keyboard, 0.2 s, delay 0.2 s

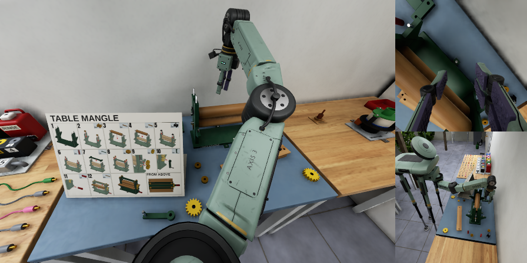R 112 292 614, -9 100 3, 52 2 85, 45. Base. Camera 515, 0 68 73, 100 0 0

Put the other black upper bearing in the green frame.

B 0 -30 0.1
